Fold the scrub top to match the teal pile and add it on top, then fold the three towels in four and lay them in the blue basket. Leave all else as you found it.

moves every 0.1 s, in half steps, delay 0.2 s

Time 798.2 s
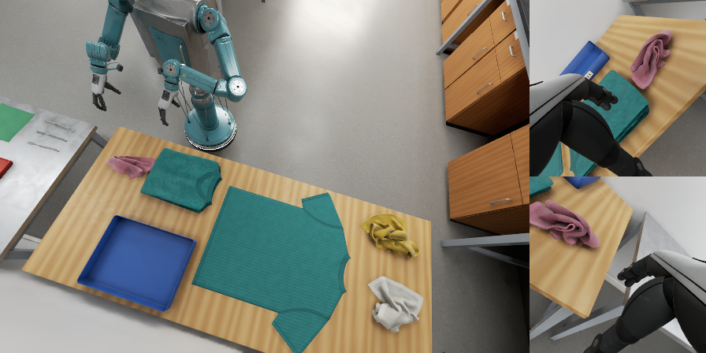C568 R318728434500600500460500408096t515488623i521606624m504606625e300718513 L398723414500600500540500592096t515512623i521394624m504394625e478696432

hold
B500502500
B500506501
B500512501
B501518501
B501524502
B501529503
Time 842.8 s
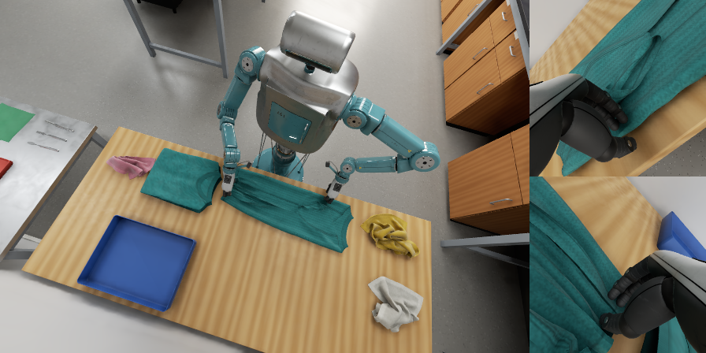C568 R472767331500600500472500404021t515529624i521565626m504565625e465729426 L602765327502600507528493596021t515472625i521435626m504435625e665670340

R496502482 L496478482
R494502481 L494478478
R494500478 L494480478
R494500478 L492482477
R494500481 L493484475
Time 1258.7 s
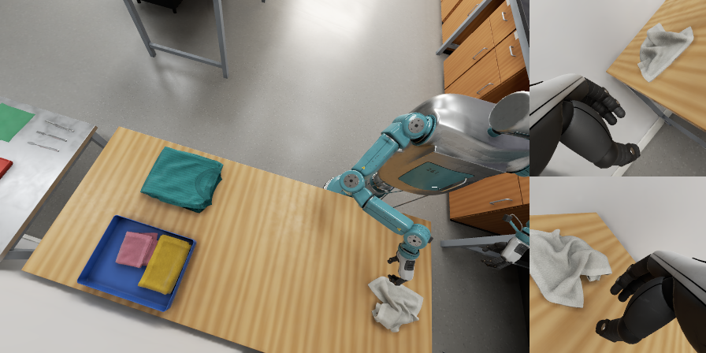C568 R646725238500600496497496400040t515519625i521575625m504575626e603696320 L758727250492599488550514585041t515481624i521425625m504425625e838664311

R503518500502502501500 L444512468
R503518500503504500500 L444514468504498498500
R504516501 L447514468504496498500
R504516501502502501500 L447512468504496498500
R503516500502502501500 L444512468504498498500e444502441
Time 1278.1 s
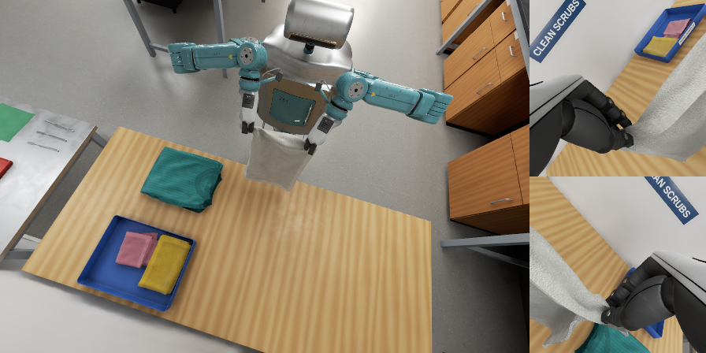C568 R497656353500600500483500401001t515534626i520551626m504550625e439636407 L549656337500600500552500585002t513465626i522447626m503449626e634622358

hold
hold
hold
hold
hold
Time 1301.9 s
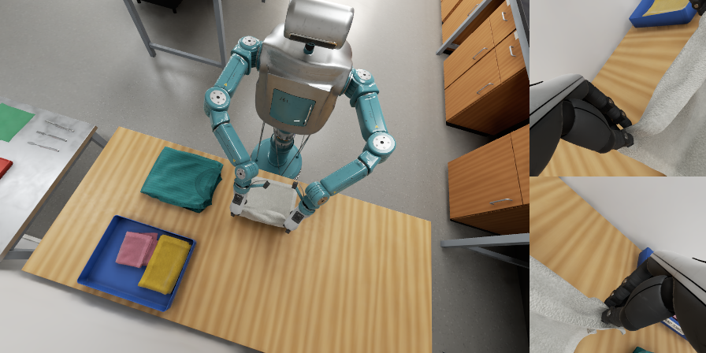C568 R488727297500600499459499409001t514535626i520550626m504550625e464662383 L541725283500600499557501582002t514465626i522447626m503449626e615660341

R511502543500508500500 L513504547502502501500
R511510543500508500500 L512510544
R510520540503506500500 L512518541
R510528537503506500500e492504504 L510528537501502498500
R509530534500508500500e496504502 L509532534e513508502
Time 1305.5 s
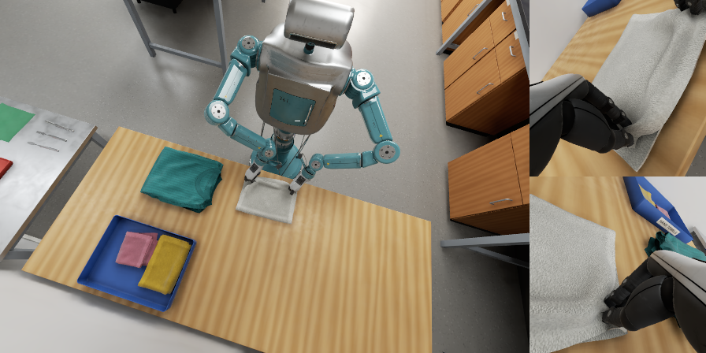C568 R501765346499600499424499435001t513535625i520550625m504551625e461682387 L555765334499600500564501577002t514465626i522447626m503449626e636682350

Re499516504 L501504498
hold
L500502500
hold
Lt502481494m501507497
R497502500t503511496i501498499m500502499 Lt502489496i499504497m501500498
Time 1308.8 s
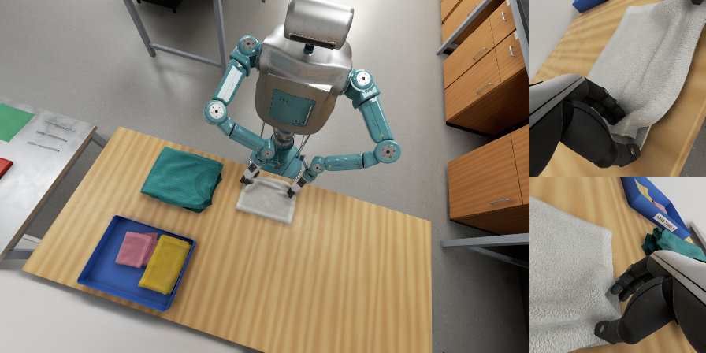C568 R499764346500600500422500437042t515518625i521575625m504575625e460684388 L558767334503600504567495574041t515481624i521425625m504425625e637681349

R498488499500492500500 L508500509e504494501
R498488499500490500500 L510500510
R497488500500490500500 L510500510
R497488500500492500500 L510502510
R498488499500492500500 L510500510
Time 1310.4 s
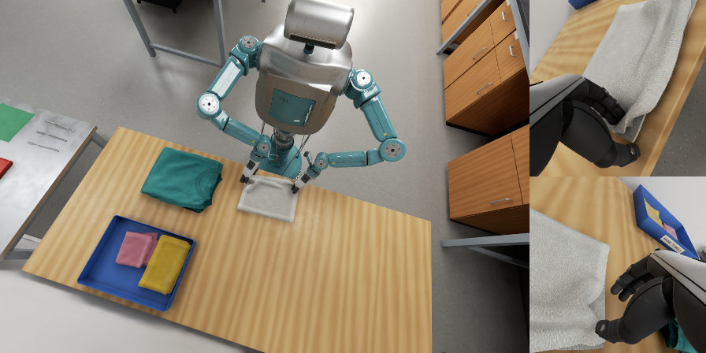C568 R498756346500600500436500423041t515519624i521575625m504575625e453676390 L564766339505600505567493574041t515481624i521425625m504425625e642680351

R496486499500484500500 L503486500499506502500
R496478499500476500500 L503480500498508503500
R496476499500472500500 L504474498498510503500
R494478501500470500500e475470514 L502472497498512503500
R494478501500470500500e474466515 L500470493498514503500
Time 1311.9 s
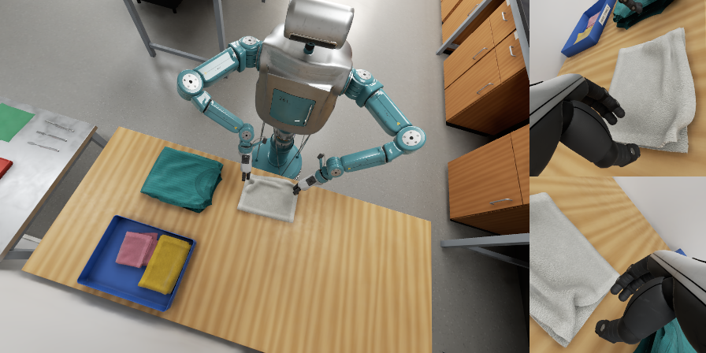C568 R494743347500600500494500400041t515519624i521575625m504575625e438661401 L562745328501600500589499546041t515481624i521425625m504425625e646662351

L499494494500502500500e500496500
L500498497
hold
hold
R504502498500494500500t500494500i500505500m500505500 L494502498500504500500t500506500i500495500m500494500
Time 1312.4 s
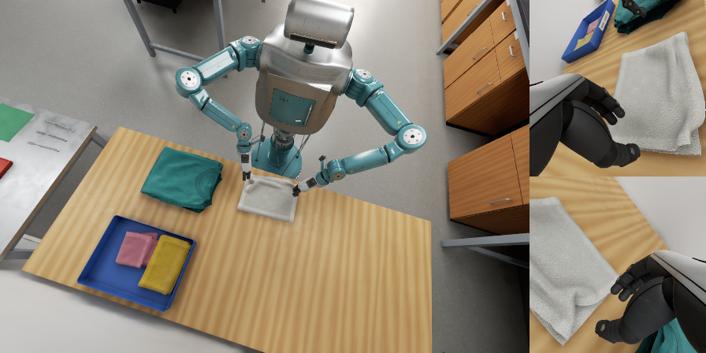C568 R494742348500600500500500400041t515519624i521575625m504575625e436660403 L562742325500600500591500542041t515481624i521425625m504425625e645659351

R511504498500488500500t500489500i500511500m500511500 L485504496500508500500t500511500i500489500m500489500
R517508498500480500500t500484500i500516500m500516500 L476508492500510500500t500516500i500484500m500484500e475506487
R521510495498472499500t500487500e508494493 L470510490500512500500t500513500e475514487
R524508495498470499500e509492492 L468510489500514500500e469510485
R525508496500470500500 L468508489499516502500m500497500
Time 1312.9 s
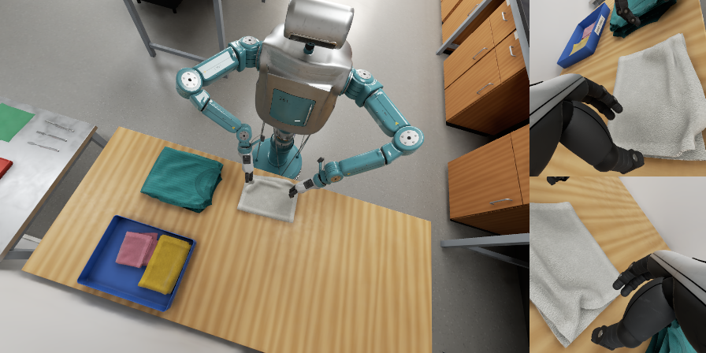C568 R497744347500600500511500401065t515507625i521587625m504588625e437660402 L558744324500600500593500537065t515493624i521412625m504413625e642660349

R525510496501470498500i500501500 L467510488499516502500
R524510495500472500500 L467510488500514500500
R524510495500472500500 L468510489500514500500
R525508493498470499500 L468508489500514500500
R524508495498470499500e514504488 L468510489500514500500
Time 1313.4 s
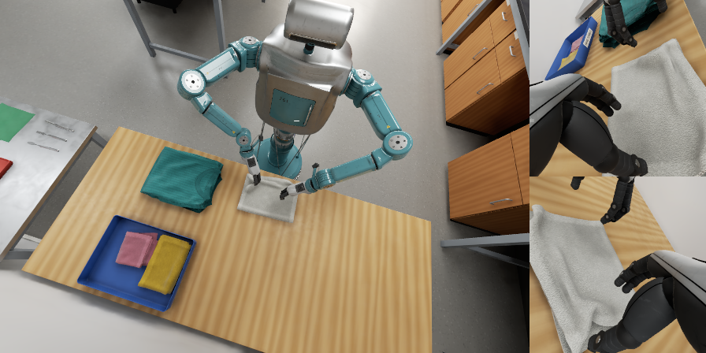C568 R503746346500600500539500408075t515502624i521592625m504592625e440658399 L549746321500600500597500523075t515498624i521408625m504408625e632662345

R524510495501472498500e515502486 L467510488500514503500
R524510495501472498500e525492479 L467510488500514503500
R526510495500470500500 L468510489500514500500
R525510496500470500500 L468510489498516499500
R525510496500470500500 L468510489499516502500
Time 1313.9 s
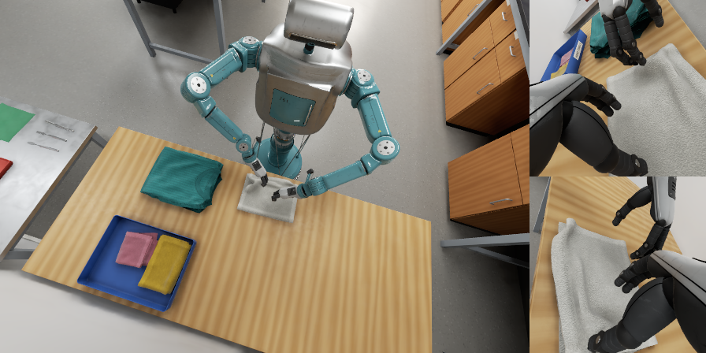C568 R510749345501600500562500422075t515502624i521592625m504592625e445657395 L540749318499600501599501510075t515498624i521408625m504408625e624669343

R525510496498470499500 L468510489499514502500
R524510495498472499500 L468510489500512500500
R518508496500476500500 L473508490500512500500
R516504495500482500500 L479506492500510500500
R515504496500484500500e532496487 L482506494500508500500
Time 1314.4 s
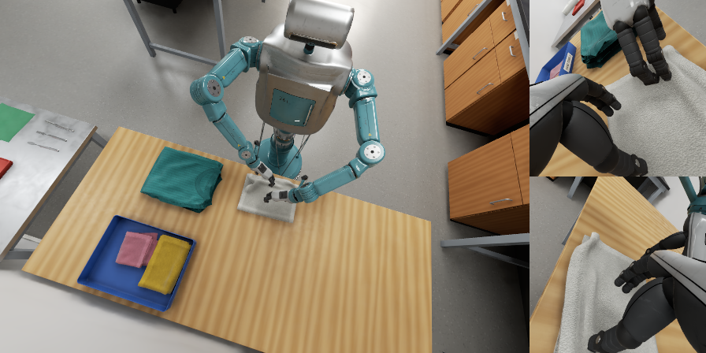C568 R517752343501600499581499442075t515502624i521592625m504592625e457651387 L531751315499600501600501496075t515498624i521408625m504408625e615676343

R516508499500480500500e523506489 L476506492497510500500
R520510497500474500500e520514490 L471510489497512500500
R524510495500472500500e524518488 L468510489500514500500
R525510496500470500500e523518489 L468510489500514500500
R522508497500474500500e523518489 L473508490500512500500
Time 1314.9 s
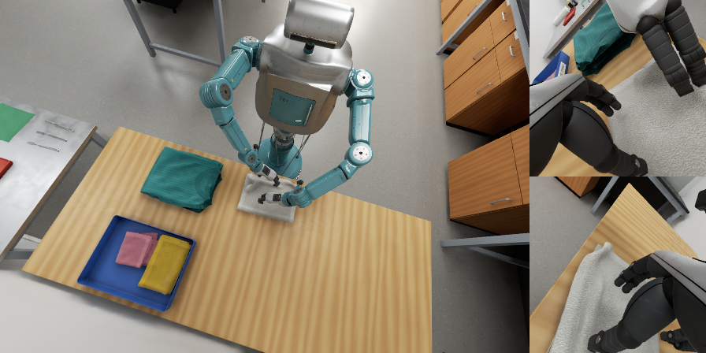C568 R521753342501600499592499460075t515502624i521592625m504592625e466650383 L525753313499600500599501486075t515498624i521408625m504408625e605681343

R515506496500480500500e518512493 L478506493500510500500
R510504497500488500500e508512496 L487504498
Re501508498 L494502498
hold
hold
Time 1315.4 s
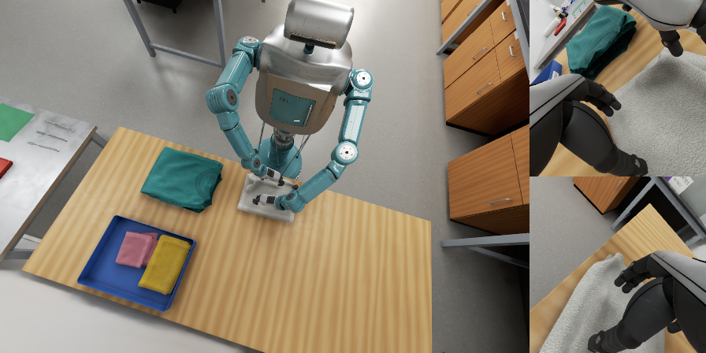C568 R526755341501600500597499477075t515502624i521592625m504592625e471654381 L519755311499600501597502477075t515498624i521408625m504408625e593684346

R500502500
R500508500 L501508498
R500516500 L503518500
R499528502 L502528501
R499536502e493540500 L500536500
R500540500e492546501 L499540502
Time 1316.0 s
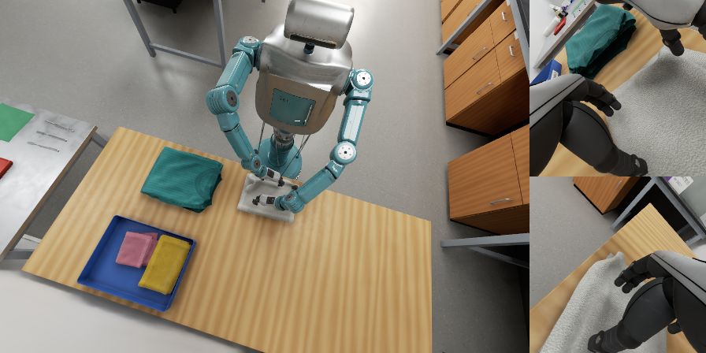C568 R526757341501600500597499477075t515502624i521592625m504592625e471656380 L519757311499600501597502477075t515498624i521408625m504408625e592686347

R498538499e493544502 L499538502
R500530500e495534504 L499530502
R500520500 L500522500
R499512502 L501512498
R500506500
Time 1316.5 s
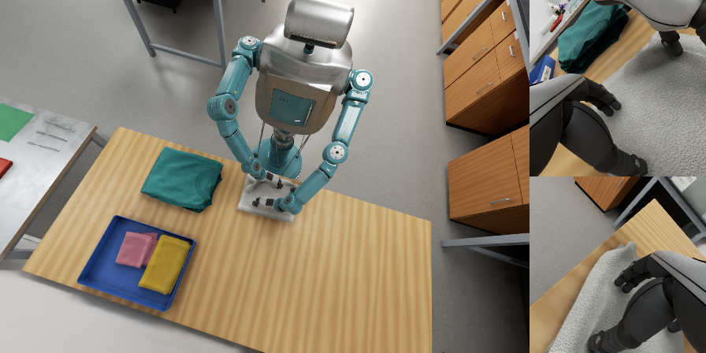C568 R526766342501600500597499477075t515502624i521592625m504592625e470666381 L519766311499600501597502477075t515498624i521408625m504408625e586691351

L500502500
Rt500499500
Rt500503500i500497500m500497500 Lt500496500i500503500m500503500
Rt500508500i500491500m500491500 Lt500491500i500509500m500508500
Rt500512500i500488500m500488500 Lt500487500i500513500m500512500
Rt500512500i500488500m500488500 Lt500487500i500513500m500512500
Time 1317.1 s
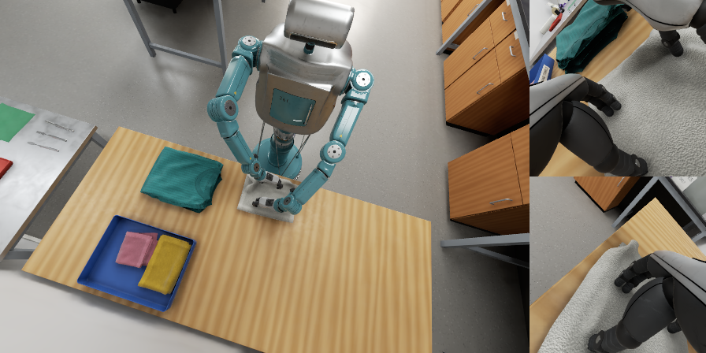C568 R526768342501600500597499477073t515502624i521591625m504591625e470668381 L519768311499600501597501477073t515498624i521409625m504409625e584692352

Rt500511500i500488500m500488500 Lt500488500i500512500m500512500
Rt500511500i500488500m500488500 Lt500490500i500512500m500512500
Rt500510500i500488500m500488500 Lt500490500i500512500m500512500
Rt500510500i500488500m500488500 Lt500490500i500512500m500512500
Rt500510500i500488500m500488500 Lt500490500i500512500m500512500
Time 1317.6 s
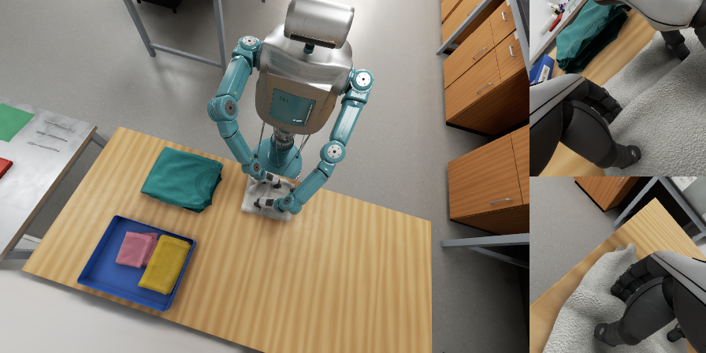C568 R526768341501600500597499477041t515517624i521573625m504573625e470668381 L519768311499600501597502477040t515482624i521427625m504427625e584692352

Rt500511500i500488500m500489500 Lt500489500i500511500m500512500
Rt501512500i500494500m500495500 Lt500488500i500507500m500505500
Ri500497500 Lt500493499i500503499
Rt501505498i500495498m500497499 Lt501493498i500507498m500503499
Rt501509497i500490498m500494499 Lt501489497i499511497m500506498
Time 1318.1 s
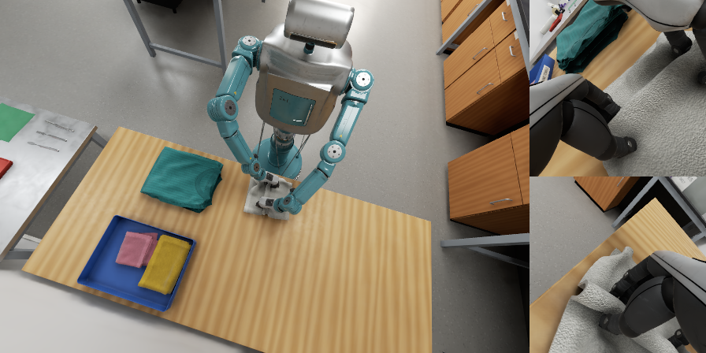C568 R526768341501600499597499477016t514529625i521560626m504559625e470668381 L519767311498600501597502477017t515472625i521439626m504440626e584692352

Rt501512496i499489497m500493498 Lt501487496i499512497m500507498
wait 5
Li499509497
hold
hold
Lt501489497i500509497
hold
hold
Lm500503499
hold
hold
Lm500503499
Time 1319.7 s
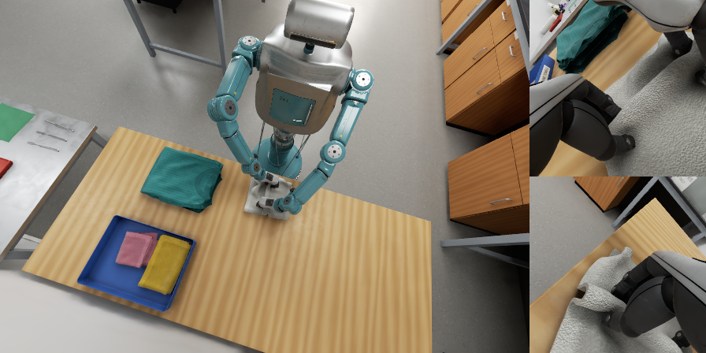C568 R526768341501600499597499477009t514532624i520556625m504556625e470668381 L519767311498600501597502478010t515469624i521444626m504445625e584692351

hold
hold
hold
Lt501488497
hold
hold
Li499509497
Lm500504499
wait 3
Lt501489497
hold
hold
R499496502 L503498500t501490498i499508498m500503499
R500488503 L503490500500502500500
R502478501e492482501 L501478498
R502470501500502500500i500492498e489478502 L501468498
R502466501500502503500e490472503 L501464498498502499500t500493498i500506498
R502464501e493472502 L500466500t500495499i500505498
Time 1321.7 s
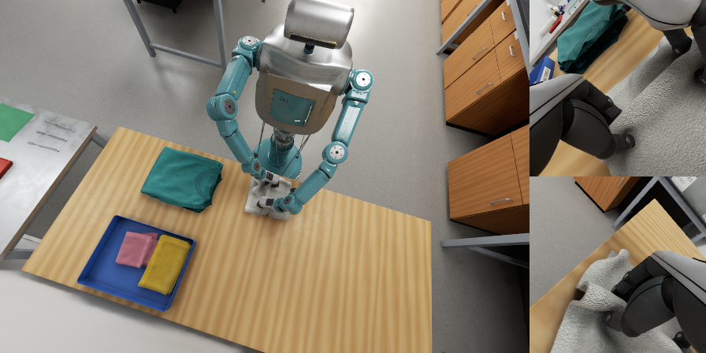C568 R526765342501600500597499477008t514533624i520556625m504556625e469665381 L519765311498600501597502477007t515468624i521445626m504446625e587691350

R500466503i500493497m500495499e492472504 L498466499m500502499
R500466503500502500500e492472504 L500466500501500498500t500496500i500504499m500501500
R500466503e489478504 L499464502t500496499
R499466502e488478506 L497466500500502500500
R498466503m501496498e488480506 L496466499m500502499
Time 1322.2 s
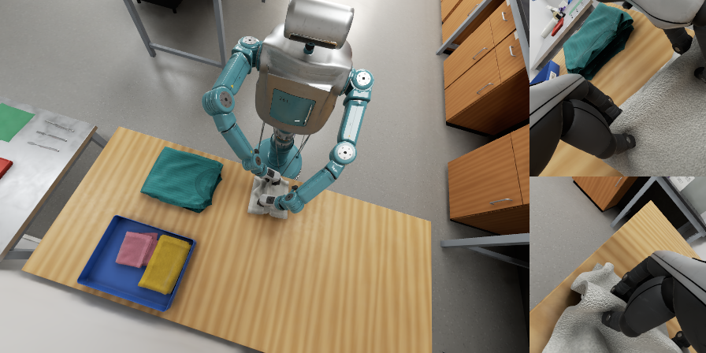C568 R526756342500600499597500476007t514532624i521554625m504555626e467658382 L519756311499600500597501476008t515468625i521445626m504446625e592685346

R498466503e487478508 L494466501
R495468504500502500500t502509498e487480508 L493468502
R494468505e486478509 L492470504500502500500
R492468504e484478511 L490468503
R492468504503502500500e484482511 L489468504
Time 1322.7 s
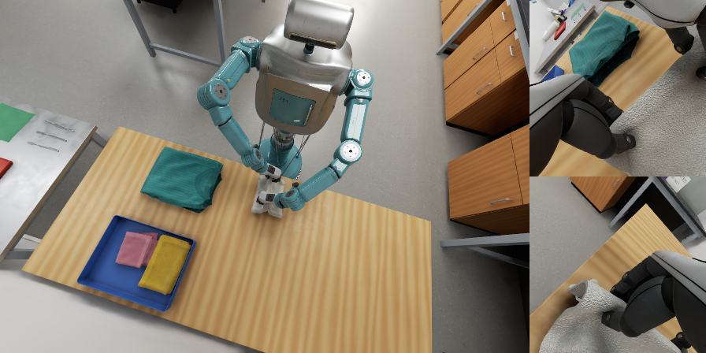C568 R525747343500600499597500475007t514532624i521554625m504555626e463652384 L518747312500600500597501475007t516468625i522446626m504446625e594680344

R489470504502502501500 L485468504
R485474506500500503500i499494498 L481472506502502501500
R481478508502500504500 L480478507500502503500
R478480509502500504500 L477480508500500503500
R480484507t502508498 L480484507500500503500
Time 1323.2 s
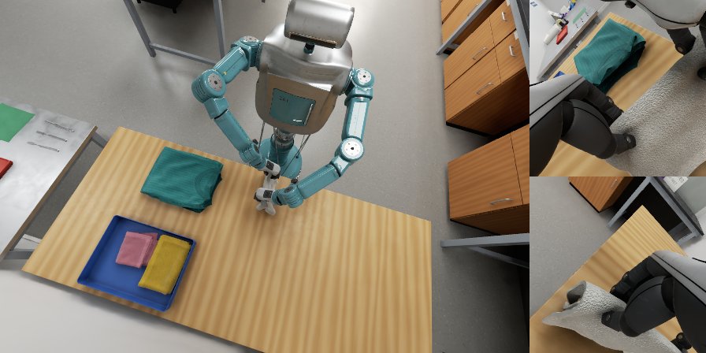C568 R522738344499600500597501474008t514532624i521554625m504555626e460646387 L514738313499600501596501474007t516468625i522446626m504446625e593675344

R485490506502500501500 L484490505500500503500
hold
hold
R500500500 L500500500
hold
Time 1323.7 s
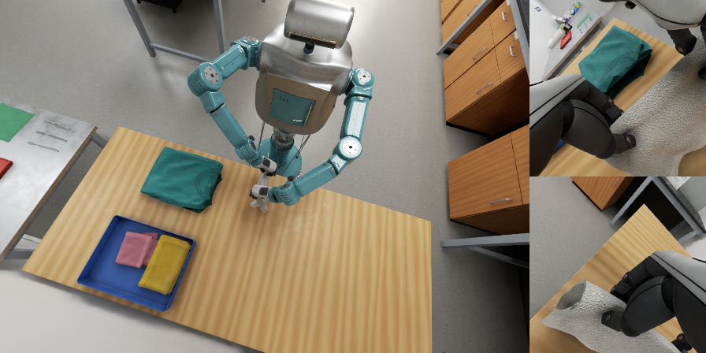C568 R518735345497600501596503474008t514532624i521555626m504555626e457642389 L509735315497600501596503474007t516468625i522446626m504446625e591674344

hold
hold
hold
hold
Rt502507498
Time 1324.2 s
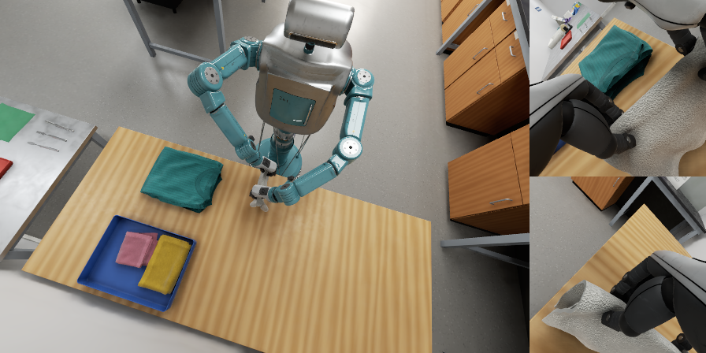C568 R518735345497600501596503474008t514532624i521555626m504555626e457642389 L509735315497600501596503474007t516468625i522446626m504446625e591674344

hold
hold
Rt502508498
Rt502509498
hold
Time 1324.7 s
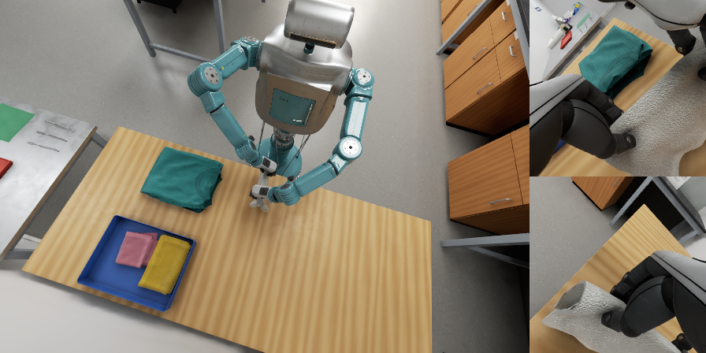C568 R518735345497600501596503474008t514532624i521554625m504555625e457642389 L509735315497600501596503474007t516468625i522446626m504446625e591674344

hold
R503504500499500502500 L503504500502500501500
R507510498500500503500 L507510498500500503500e507502498
R512518497502500504500 L514518495500500503500e512506497
R517522498502500504500 L518522493502500504500e517512500
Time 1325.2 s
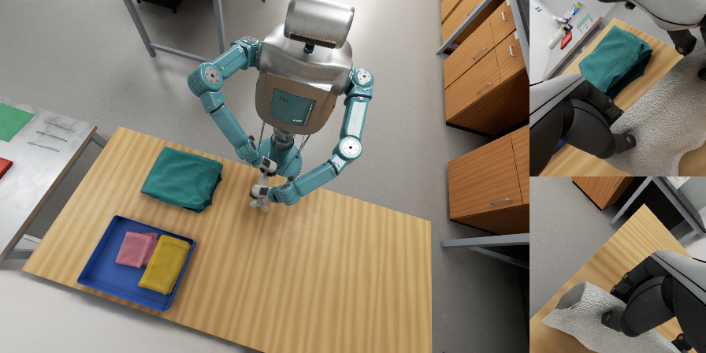C568 R518735345496600501596504474008t514532624i521554626m504555625e458642389 L510735315497600501596504474007t516468625i522446626m504446625e591674344

R521520495501500506500t502508498e522512484 L522522494501500506500
R525518493m500497499e524518485 L525516493501500506500
R529516494501500506500e525514486 L528516493501500506500
R529512494501500506500e524512488 L528514493501500506500
R529512494502500504500e528514486 L529512491502500504500
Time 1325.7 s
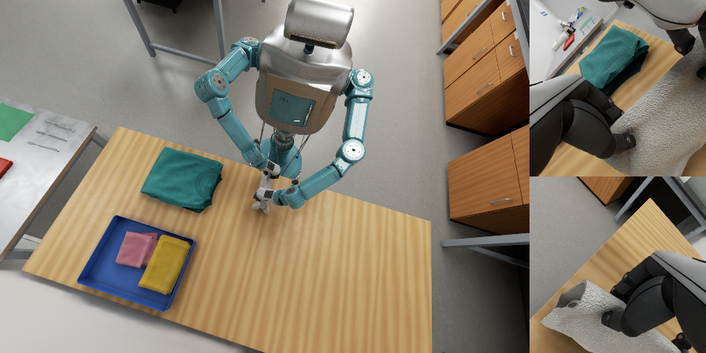C568 R523740344493600502596508474008t514532624i521554626m504555625e463645385 L514740313493600502596508474007t516468625i522446626m504446625e596677343

R529510491500500503500i500495498e528516486 L529510491502500504500
R530508493499500504500e526512489 L529508491502500504500
R530506493501500506500e524512491 L529506491502500504500
R530506493e524514491 L530506493502500504500
R530504493500500503500e526510492 L532504491499500504500
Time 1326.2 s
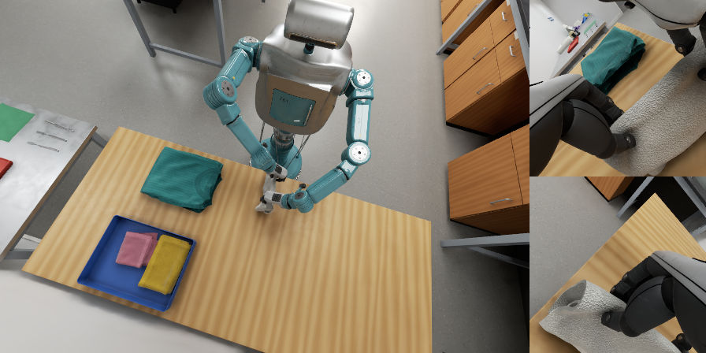C568 R531743342488599503596512474008t514532624i521554625m504555626e471649382 L522743311488599503596512474007t516468625i522446626m504446625e603680343

R524502495500500503500e523508492 L525502493500500503500
R518500496500500503500 L516500495
R510500497 L510502497
hold
L500500500
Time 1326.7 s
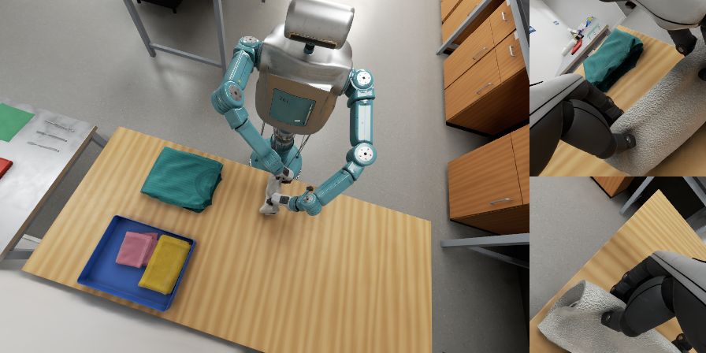C568 R537744340485599504595516474008t514532624i522554625m504555626e477651380 L529744309485599504595515474007t516468625i522446626m504446625e609682344

hold
hold
R504504498500500503500 L504504498500500503500
R511508498e510510497 L511508496
R518512496502500504500e516518495 L519512494501500506500
R522516494502500507500e521522495 L522514494501500508500
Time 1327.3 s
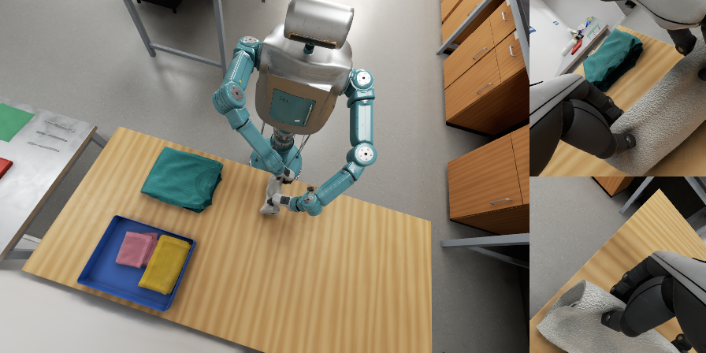C568 R538744340484599504595516474008t514532624i522554625m504555626e478651379 L529744309485599504595516474007t516468625i522446626m504446625e609682344

R525518493502500507500e525530493 L525518493502500507500
R526520495501500506500e526528495 L525520493502500507500
R524520495500500507500e525530496 L522518494502500507500
R524518495501500508500e525536496 L522520494501500506500
R522520494502500507500e526532499 L522520494501500506500
